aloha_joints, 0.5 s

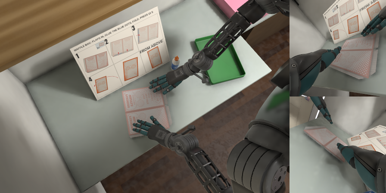R joints 57 29 -116 89 -7 -19 75, 417 -9 881, 9 11 -99, 55 82 14, 28, tips 55 104 74, 27 140 101, 4 153 102, -18 145 98. L joints -39 14 -12 119 -28 -41 45, 320 234 918, 14 3 -99, -97 -19 -14, 31, tips 64 -98 77, 26 -140 101, 4 -148 108, -17 -138 105. Torso joints 671. Base. Camera 195 457 2070, 23 -27 -94, -76 -65 0
[-0.676, 0.249, -0.208, 2.074, -0.487, -0.716, 0.794, 0.32, 0.064, -0.098, 0.077, 0.026, -0.140, 0.101, 0.004, -0.148, 0.108, -0.017, -0.138, 0.105, 0.989, 0.508, -2.018, 1.547, -0.115, -0.334, 1.317, 0.29, 0.055, 0.104, 0.074, 0.027, 0.140, 0.101, 0.004, 0.153, 0.102, -0.018, 0.145, 0.098, 0.671, 0.000, 0.000, 0.000]

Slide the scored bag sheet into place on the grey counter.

[-0.652, 0.217, -0.206, 1.981, -0.527, -0.651, 0.818, 0.30, 0.056, -0.104, 0.075, 0.026, -0.143, 0.098, 0.005, -0.153, 0.103, -0.018, -0.145, 0.098, 0.966, 0.506, -2.005, 1.533, -0.133, -0.331, 1.317, 0.30, 0.055, 0.104, 0.074, 0.026, 0.143, 0.098, 0.004, 0.153, 0.102, -0.017, 0.145, 0.098, 0.671, 0.000, 0.000, 0.000]
